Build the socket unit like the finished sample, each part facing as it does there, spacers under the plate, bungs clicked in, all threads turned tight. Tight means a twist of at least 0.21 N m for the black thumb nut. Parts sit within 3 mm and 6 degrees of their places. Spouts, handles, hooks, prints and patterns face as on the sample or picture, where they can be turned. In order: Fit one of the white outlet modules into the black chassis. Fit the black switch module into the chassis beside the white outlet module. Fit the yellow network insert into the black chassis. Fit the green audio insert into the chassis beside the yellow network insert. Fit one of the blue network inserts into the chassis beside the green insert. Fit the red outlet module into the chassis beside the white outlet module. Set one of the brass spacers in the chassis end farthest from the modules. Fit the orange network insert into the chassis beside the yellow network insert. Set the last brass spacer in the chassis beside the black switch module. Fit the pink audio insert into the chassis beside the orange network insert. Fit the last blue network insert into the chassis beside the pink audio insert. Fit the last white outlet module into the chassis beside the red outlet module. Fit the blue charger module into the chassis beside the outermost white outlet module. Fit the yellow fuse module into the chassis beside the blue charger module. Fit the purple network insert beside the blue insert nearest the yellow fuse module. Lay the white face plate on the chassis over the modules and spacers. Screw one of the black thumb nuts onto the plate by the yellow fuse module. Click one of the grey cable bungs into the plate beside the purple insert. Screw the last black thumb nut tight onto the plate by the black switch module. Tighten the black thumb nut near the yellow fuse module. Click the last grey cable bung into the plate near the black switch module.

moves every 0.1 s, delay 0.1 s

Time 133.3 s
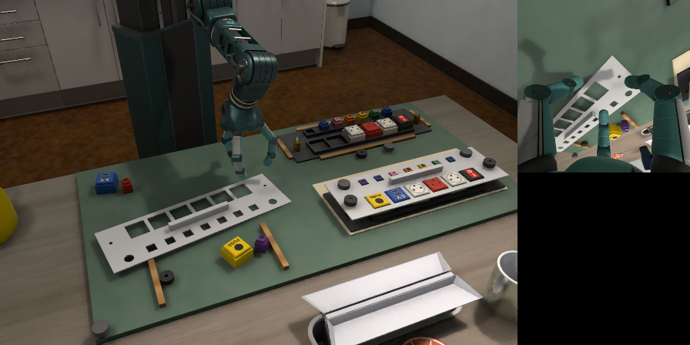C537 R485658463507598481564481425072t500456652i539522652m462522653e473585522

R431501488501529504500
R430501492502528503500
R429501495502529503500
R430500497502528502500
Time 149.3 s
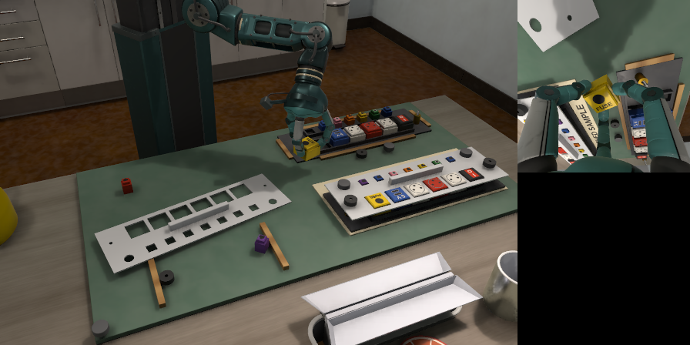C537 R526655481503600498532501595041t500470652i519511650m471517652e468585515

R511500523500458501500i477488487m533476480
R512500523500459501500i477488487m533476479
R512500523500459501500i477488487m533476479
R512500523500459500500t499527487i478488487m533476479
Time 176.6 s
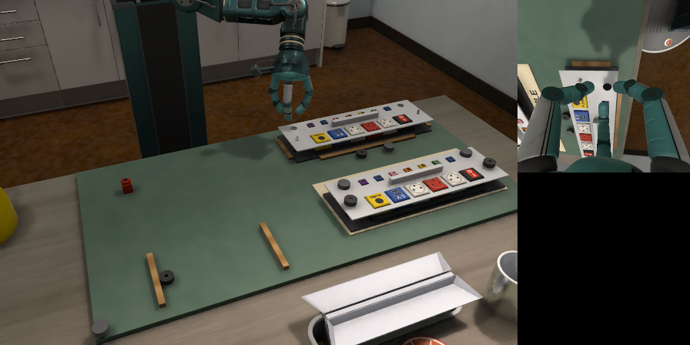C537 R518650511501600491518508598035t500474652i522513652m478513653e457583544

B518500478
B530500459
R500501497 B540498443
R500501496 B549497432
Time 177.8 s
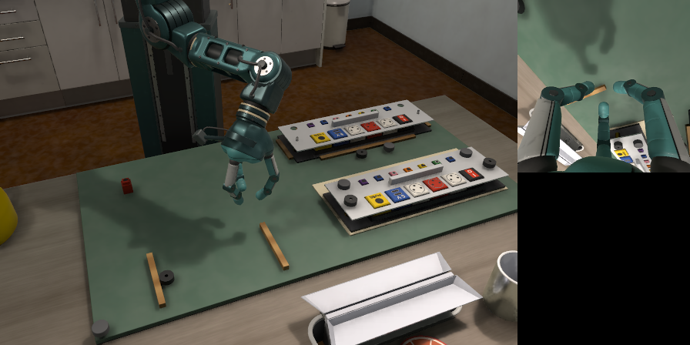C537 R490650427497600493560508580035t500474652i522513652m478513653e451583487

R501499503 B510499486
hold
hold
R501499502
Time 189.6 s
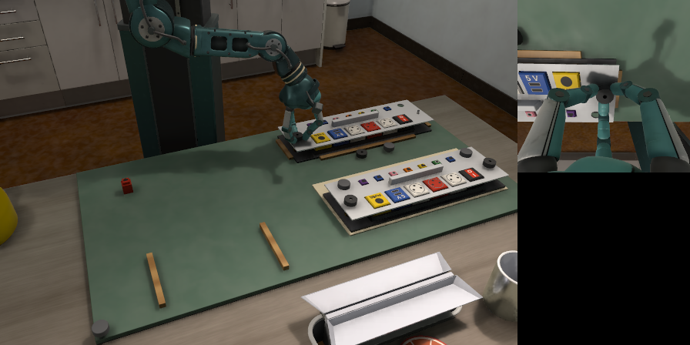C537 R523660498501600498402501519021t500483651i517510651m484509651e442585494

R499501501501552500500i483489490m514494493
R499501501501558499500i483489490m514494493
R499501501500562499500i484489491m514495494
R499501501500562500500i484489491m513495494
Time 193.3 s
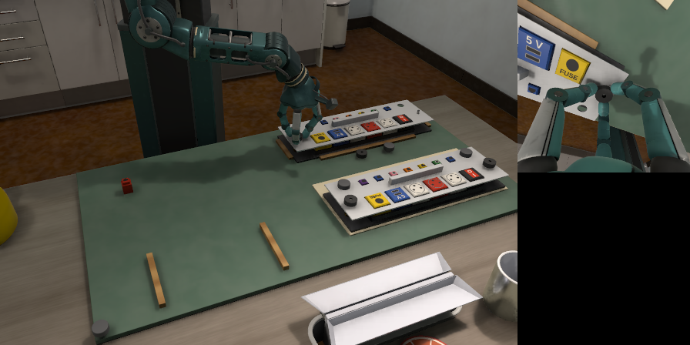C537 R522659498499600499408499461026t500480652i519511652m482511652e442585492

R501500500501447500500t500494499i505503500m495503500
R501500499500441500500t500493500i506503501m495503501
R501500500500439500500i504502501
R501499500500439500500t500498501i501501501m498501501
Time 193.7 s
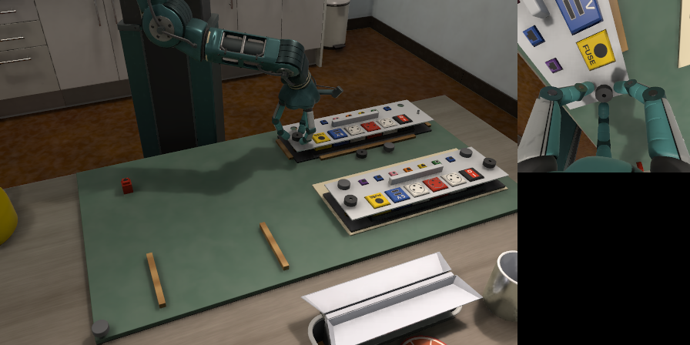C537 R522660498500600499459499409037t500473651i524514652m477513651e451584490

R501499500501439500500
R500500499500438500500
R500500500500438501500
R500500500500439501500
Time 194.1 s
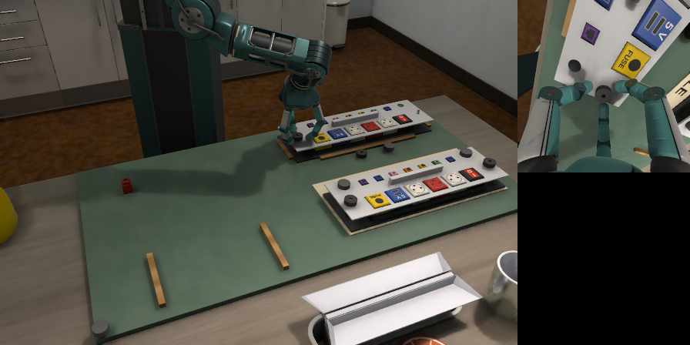C537 R522660498501600500543499410039t500472652i524514652m476514652e466579489

R501499500500440501500
R500500501500439500500
R500499501500439500500
R500500501499439500500
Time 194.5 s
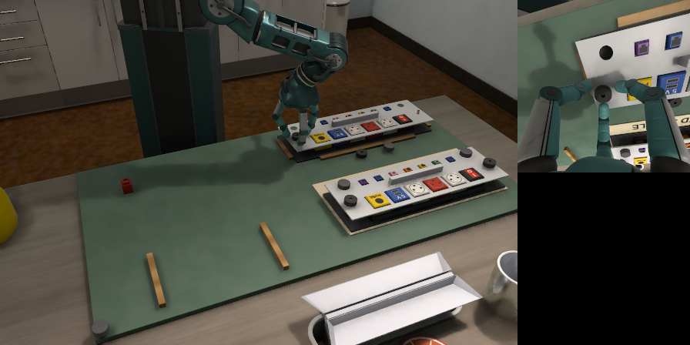C537 R523660498501600500599499484039t500472652i524514652m476514652e481571493

R500500500499439500500
R500500500500439500500
R499500500500440500500
R499500501500439500500
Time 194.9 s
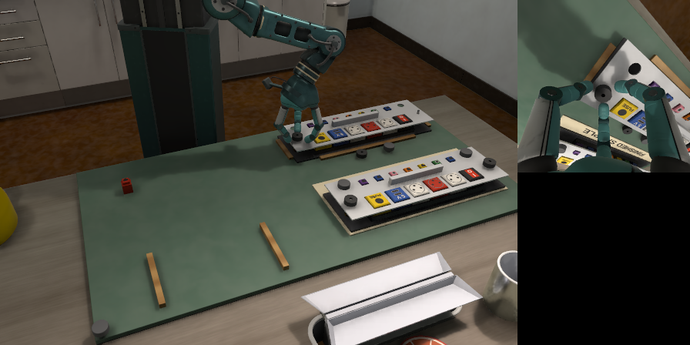C537 R523659498500600501583499556039t500472652i524514652m476514652e480572498

R499500500499439500500
R499500500499439500500
R499500500500440500500
R499500500500440500500
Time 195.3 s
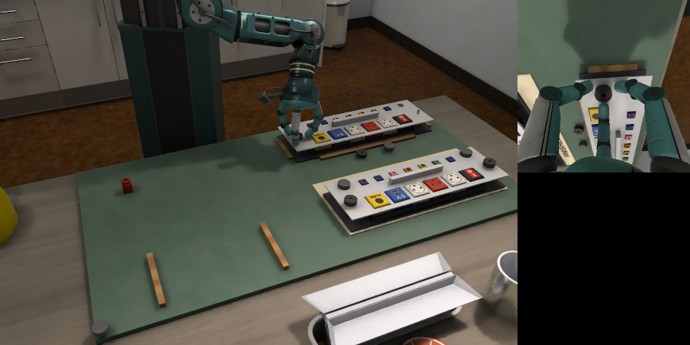C537 R523659498500600500512500599039t500472652i524514652m476514652e467579500

R499500500500439499500
R499500500500439499500
R499500499500439500500
R500500500500443500500
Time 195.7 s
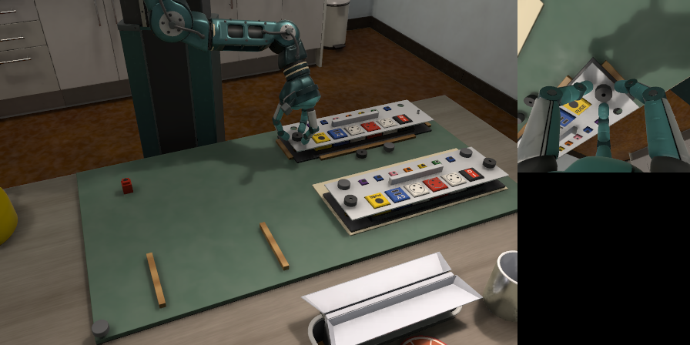C537 R523659498499600500433499574039t500472652i524514652m476514652e451584497

R500500499501449499500
R500500499501455499500
R501500499500469499500
R501500499500485499500
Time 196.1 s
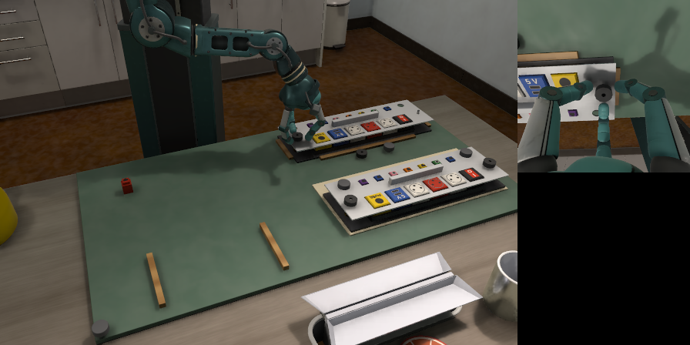C537 R523659498500600501401499514039t500472652i524514652m476514652e442585493

hold
hold
Rt500501500i499499500
Rt500506500i494497500m505497500
Rt500511500i490494500m510494500
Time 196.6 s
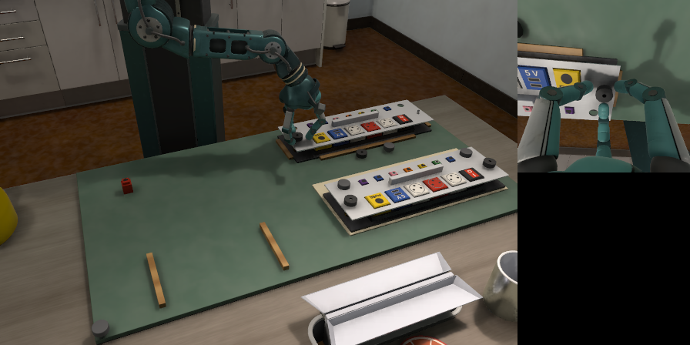C537 R523659498500600501400500508038t500473652i523514652m476514652e441585493

Rt500503499i496497498m504497498
Rt500501500i499499500m501500500
Rt500502499i496498498m502499499
Rt500509498i489494496m510494497
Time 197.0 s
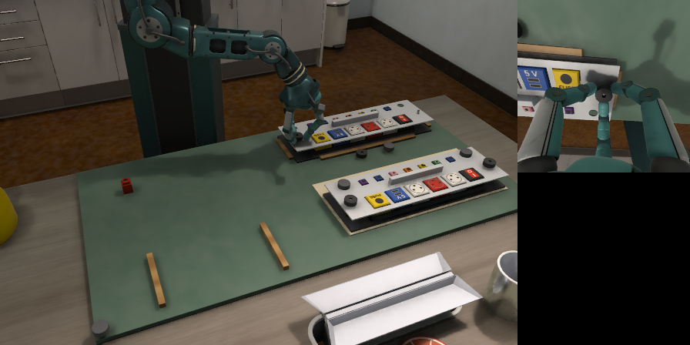C537 R523659498500600501400500508027t500479652i519511652m481511652e441585493

Rt500513495i483490492m516491493
Rt500510496i486492493m512493494
hold
Ri487493494
R499500501500512500500
R499500501500529500500
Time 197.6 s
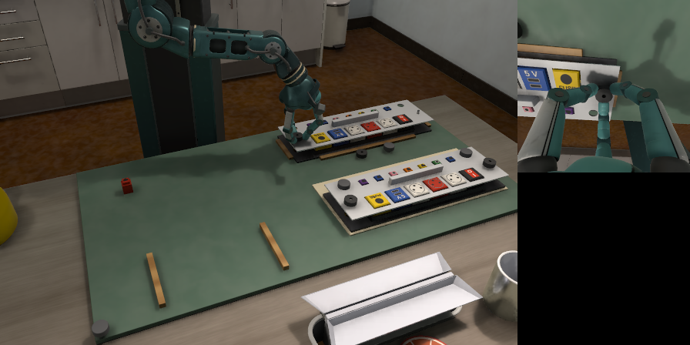C537 R523659498500600501400500508022t500481652i517510652m483510652e441585493

R500500501500541501500t500510496i486492493m513493494
R500500501500550501500t500511495i484491492m514492493
R500500501499557500500t500513494i483490490m516491491
R500500501499561500500i482490490m517491491
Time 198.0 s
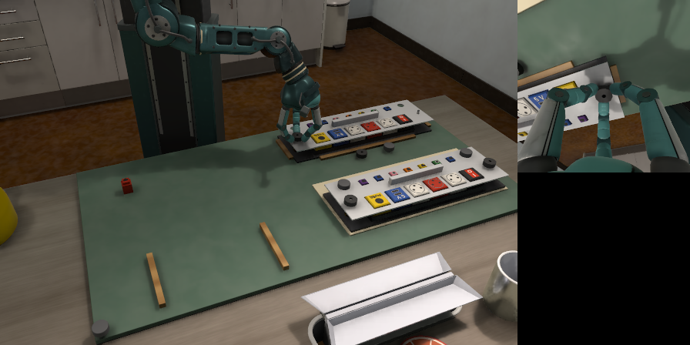C537 R523659498499600501416499555021t500481652i517510652m484509652e446585495

R500500501499562500500
R500500501500562500500
R501500501500562500500
R501500501500562501500
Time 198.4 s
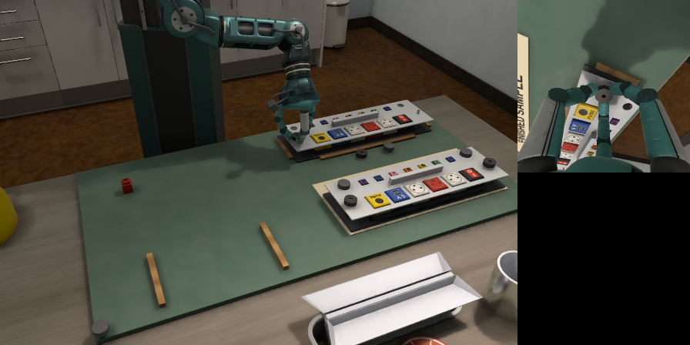C537 R522660498501600501486499599021t500481652i517510652m484509652e459582499

R501499501500562501500
R501499501500562501500
R501500501500562501500
R501500500501562501500
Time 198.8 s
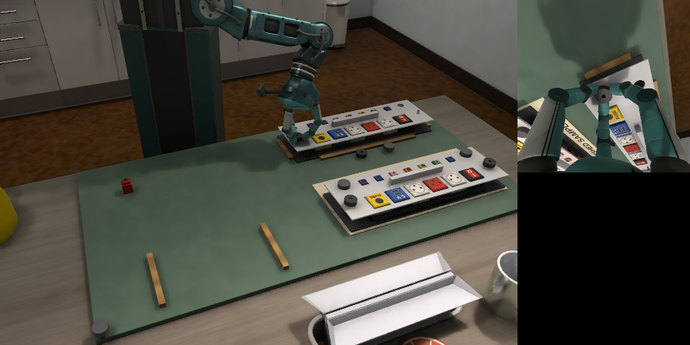C537 R522660498501600500566499575021t500481652i516509652m484509652e474575500

R501499500501561500500
R501499500501561500500
R501500500500562500500
R501500500501562500500
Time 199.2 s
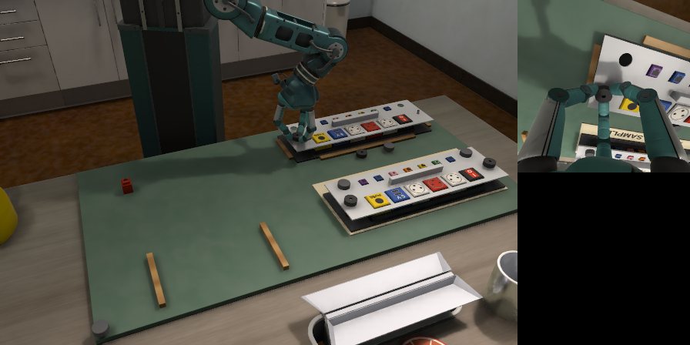C537 R522660498501600499600499500021t500481652i516509652m484509652e481571495

R501500500501562500500
R501500500501562500500
R500500500500561500500
R500500500500561499500
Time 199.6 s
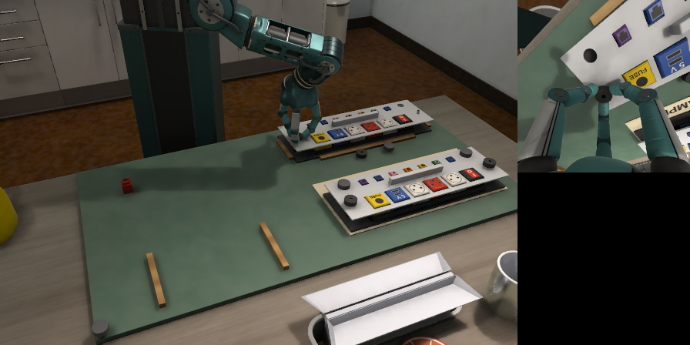C537 R523660498500600499564500424021t500481652i516509652m483510652e474576489

R500500500500561499500
R500500500501561499500
R499500500500561500500
R499500500500561500500
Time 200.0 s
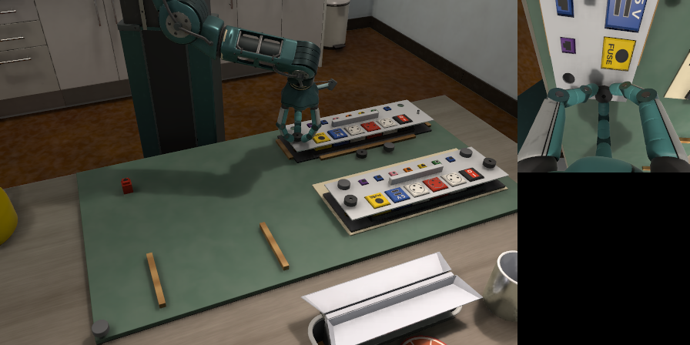C537 R523660498500600499484499401021t500482652i516509652m483510652e458582489

R499500500500560500500
R499500500500554499500
R499500500499548499500
R499500501499541499500
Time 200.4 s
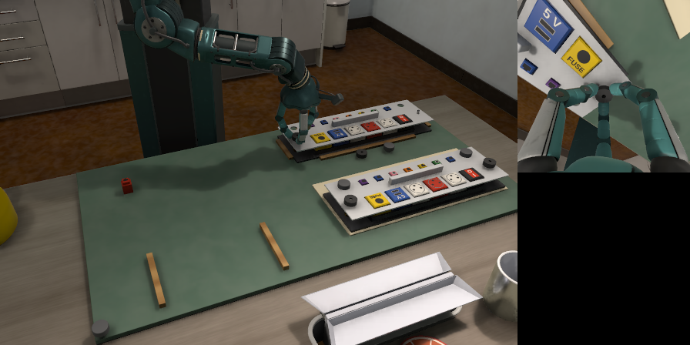C537 R523660498499600501417500445021t500482652i516509652m483510652e445585492

R500500501500525499500
hold
hold
R500500501499500501500i484491491
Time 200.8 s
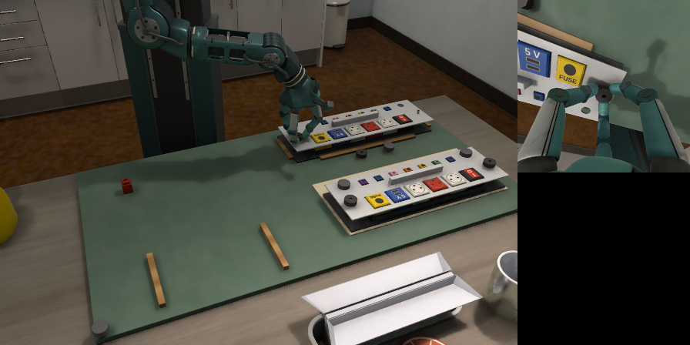C537 R523660498501600501402501480021t500482652i517510652m484510652e441585492

Rt500506497i492495496m508495496
R500500501499497501500t500499500i499500500m500500501
R499500500499483501500i501500500m499501500
R499500500499468501500t500498500i501500500m499501500
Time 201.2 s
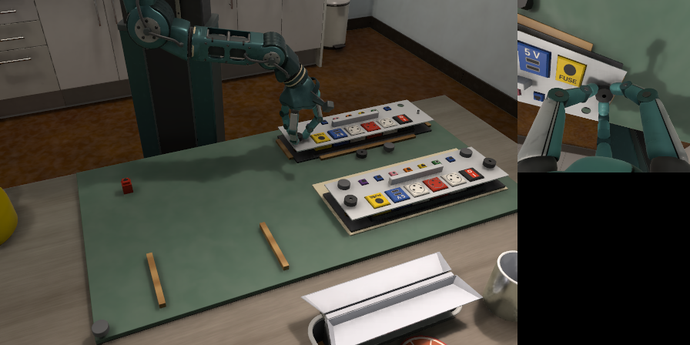C537 R523660498500600501402500479023t500481652i518510652m483510652e441585492

R499501500499457500500i501501499m498501499
R500501500500449500500t500498500i502501500m497502500
R501500500500443500500t500494500i505503500m494503500
R501499500500439500500
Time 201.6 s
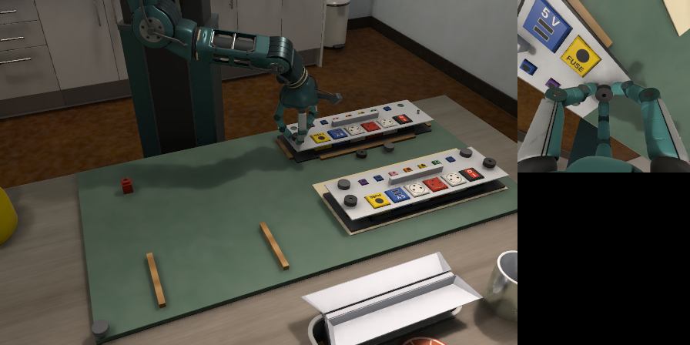C537 R522660498500600499427499432027t500478652i519511652m481511652e446585491

R501500500500438500500
R501500500500439501500i502501500
R500500499500439501500t500499500
R500500500500439501500
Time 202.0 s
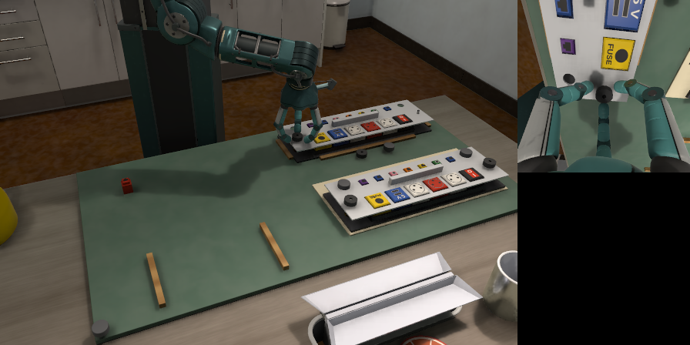C537 R523660498501600499504499400038t500473652i524514652m476514652e461581489

R500500500500439501500
R500499500500439501500
R500499500500439501500
R500500501500439500500
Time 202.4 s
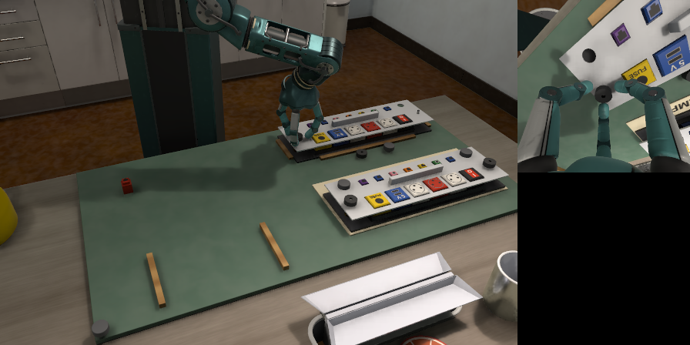C537 R523660498500600500578499437039t500472652i524514653m476514652e476574490

R500500501500439500500
R500500501500439500500
R500499501500439500500
R499500500499439500500
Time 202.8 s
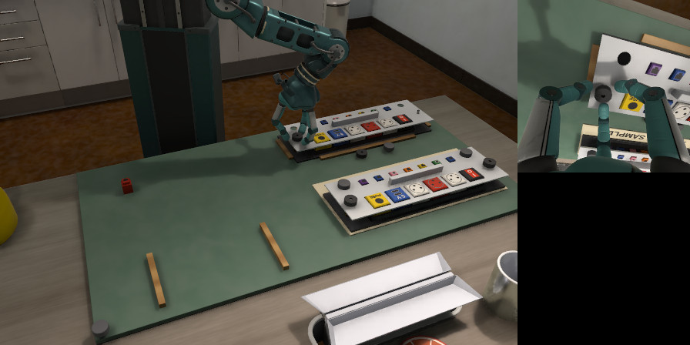C537 R523660498501600500598499518039t500472652i524514653m476514652e482571496

R499500500499439500500
R499500500499439500500
R499500500500439500500
R500500500500439500500
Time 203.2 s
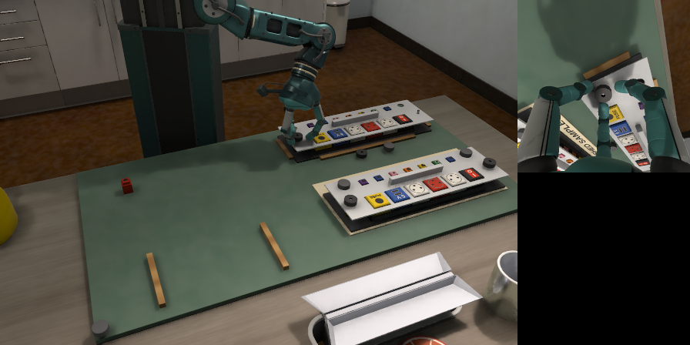C537 R523660498500600500550500586039t500472652i524514653m476514652e472576500

R499500500500440500500
R499500500500440499500
R499500500500439499500
R499500499500439500500
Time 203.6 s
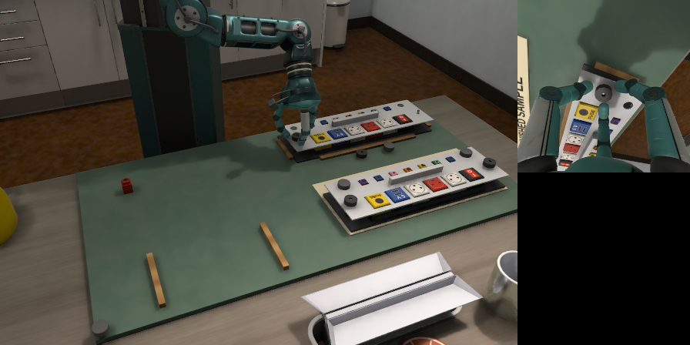C537 R523660498500600501468499595039t500472652i524514653m476514652e456582498

R499500499500441500500
R500500499500447499500
R500500500501454499500
R500500500501462499500
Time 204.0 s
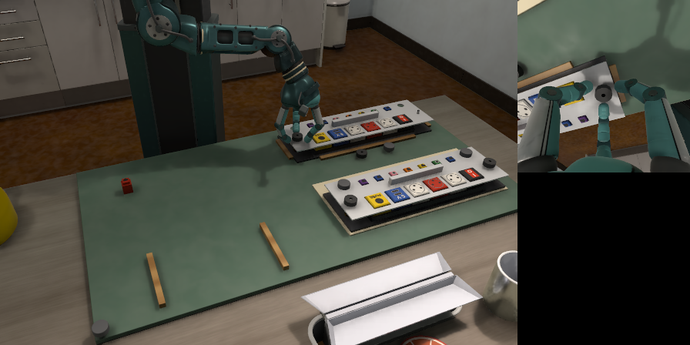C537 R522660498499600500409499541039t500472652i524514653m476514652e444585494

R500500499500478499500
hold
R500501500500499500500
hold
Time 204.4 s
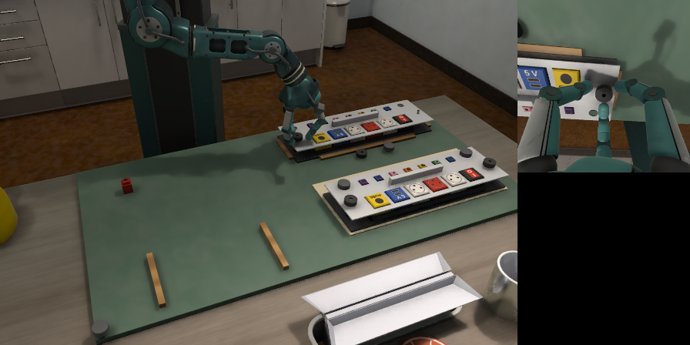C537 R523659498500600500400500508039t500472652i524514653m476514652e441585493

R500500500
Rt500504500i497498500m503498500
Rt500509500i492495500m508496500
R500500500t500501499i498499499m502499499
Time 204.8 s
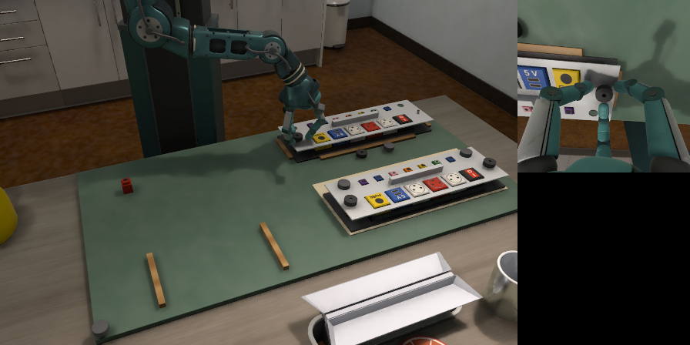C537 R523660498500600500400500508036t500474652i523513653m477513652e441585493

Rt500505498i492495497m507496497
R500500500500505500500t500503500i497498500m502499500
R500500500500520501500t500503501
R500500500500534501500t500498501i501501501m498501501
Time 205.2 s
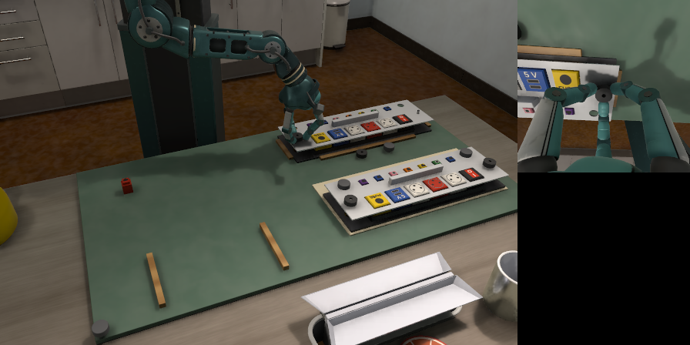C537 R522660498500600500401500513025t500480652i518510652m482511652e441585493

R500501500500543500500t500503498i494496496m505497497
R500501501500552500500t500509496i488493493m511494494
R501499501500558500500t500513494i484491491m516491492
R501499501499561500500m514492493
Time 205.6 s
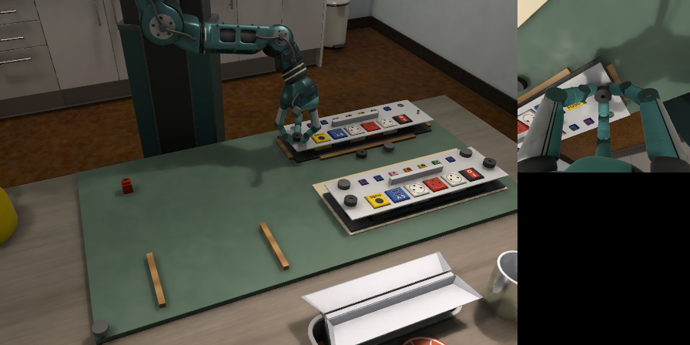C537 R522660498500600501428499570022t500480651i516509651m483510651e446585495

R501499501499562500500
R501499501500562500500t500510495m514492492
R502499501500561500500
R502498500500561501500
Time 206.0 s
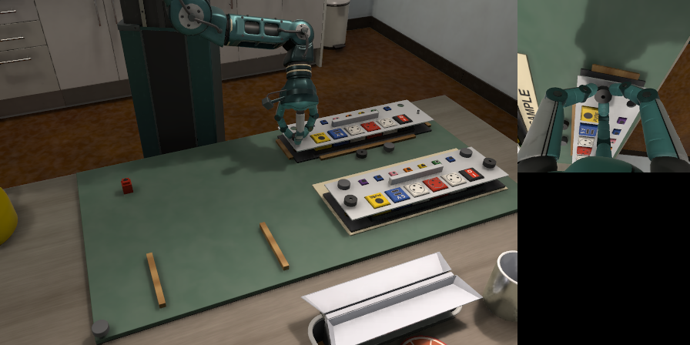C537 R522660498501600500506500600021t500481651i516509651m483510651e461581499

R501498500501561501500
R501499500501562500500
R501498500501562500500
R501498500501562501500
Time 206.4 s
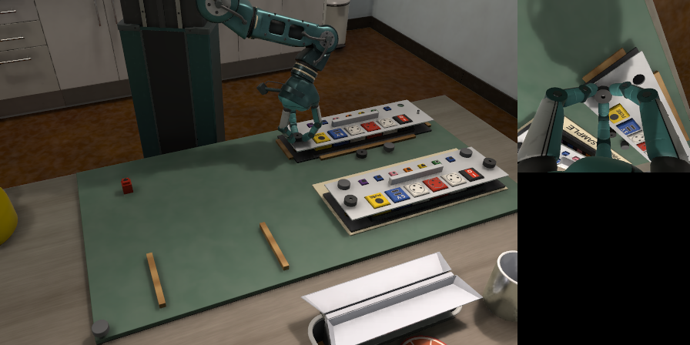C537 R522660498501600499579500561021t500481651i516509651m483510651e476574500

R501499500501562501500
R501499500501562500500
R500498499501562500500
R500498499501561499500
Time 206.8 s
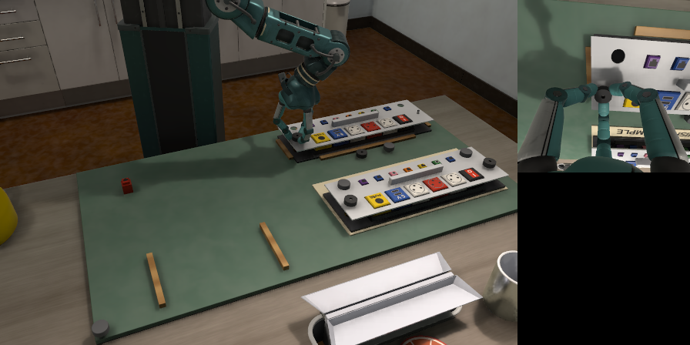C537 R523660498500600499598500480021t500480651i516509651m483510651e482571495

R500499500501562499500
R500499500501562499500
R500499500502562499500
R499499500502562499500
